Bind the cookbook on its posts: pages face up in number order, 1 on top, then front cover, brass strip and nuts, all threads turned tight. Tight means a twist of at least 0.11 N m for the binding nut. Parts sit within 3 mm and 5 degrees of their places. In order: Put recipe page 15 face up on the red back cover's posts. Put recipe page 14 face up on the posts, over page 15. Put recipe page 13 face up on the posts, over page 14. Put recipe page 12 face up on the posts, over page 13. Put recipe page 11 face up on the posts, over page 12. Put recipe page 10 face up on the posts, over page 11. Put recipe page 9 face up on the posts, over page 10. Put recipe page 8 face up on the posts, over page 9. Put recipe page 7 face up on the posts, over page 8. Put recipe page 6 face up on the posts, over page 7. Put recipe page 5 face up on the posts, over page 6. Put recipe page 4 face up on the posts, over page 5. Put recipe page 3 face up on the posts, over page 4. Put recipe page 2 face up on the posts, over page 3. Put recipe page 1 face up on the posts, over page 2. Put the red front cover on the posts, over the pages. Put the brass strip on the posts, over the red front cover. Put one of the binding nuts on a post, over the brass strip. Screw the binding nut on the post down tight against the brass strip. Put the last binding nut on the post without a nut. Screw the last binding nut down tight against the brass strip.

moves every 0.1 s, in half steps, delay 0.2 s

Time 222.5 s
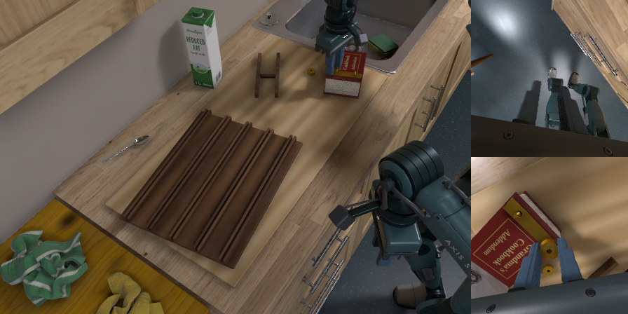C549 R543697487499600500421499438022e605639531 L539671337500600500501500600024e582637279

R500498500500610500500
R500498500500604500500
R500498500499584501500
R500498500500560500510
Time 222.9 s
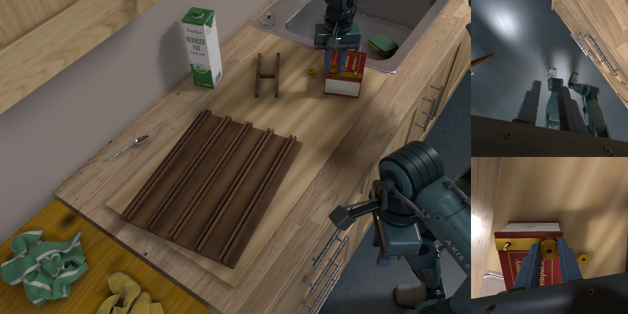C549 R543697487500600500401500517022e605638531 L539671337500600500501500600024e582637279

R500498500500532500508
R500500500
hold
hold
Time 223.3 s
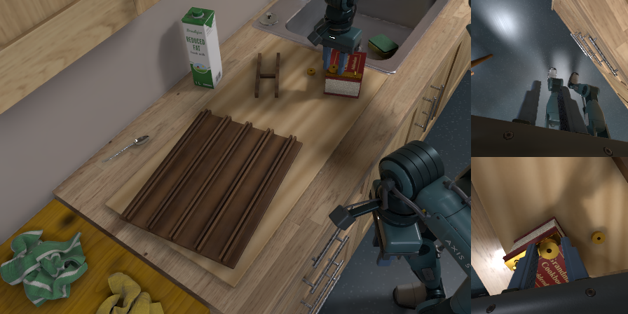C549 R543697487499600499420500560030e605639531 L539671337500600500501500600024e582637279

hold
R500500500500478500500
R500500500500454500500
R500500500500426500500
R500500500500402500500e503494500
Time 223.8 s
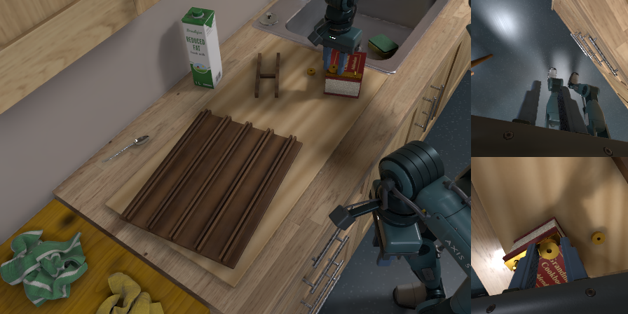C549 R543697487499600499414500550030e605639531 L539671337500600500501500600024e582637279

R500500500500390500500
R500500500500390500500
R500500500500390500500
R500500500501388501500
